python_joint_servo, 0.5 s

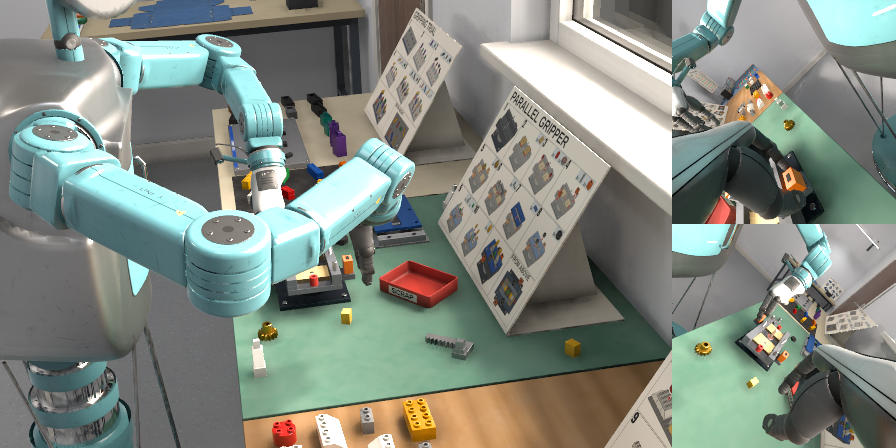R joints 85 50 -77 100 106 -65 -46, 488 -160 134, 0 0 -100, 1 100 0, 18, tips 15 24 124, 15 70 126, 6 43 74. L joints 86 48 -96 128 77 -44 -10, 361 69 72, 1 -3 -100, -3 100 -3, 19, tips 15 -23 125, 15 -70 125, 6 -44 71. Torso joints 233. Base. Camera 313 -1352 773, 10 90 -42, 99 -14 -6
right.servo_j([1.490, 0.879, -1.338, 1.750, 1.850, -1.141, -0.801])
right.gripper.move(0.018)
right.move_thumb(0.015, 0.024, 0.124)
right.move_index(0.015, 0.070, 0.126)
right.move_middle(0.006, 0.043, 0.074)
left.servo_j([1.494, 0.845, -1.676, 2.231, 1.338, -0.774, -0.180])
left.gripper.move(0.019)
left.move_thumb(0.015, -0.023, 0.125)
left.move_index(0.015, -0.070, 0.125)
left.move_middle(0.006, -0.044, 0.071)
torso.move(0.233)
base.move(0.000, 0.000, 0.000)

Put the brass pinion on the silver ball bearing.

right.move_thumb(0.015, 0.023, 0.124)
right.move_middle(0.006, 0.044, 0.074)
left.servo_j([1.575, 0.860, -1.609, 2.280, 1.443, -0.844, -0.156])
left.move_middle(0.006, -0.044, 0.074)
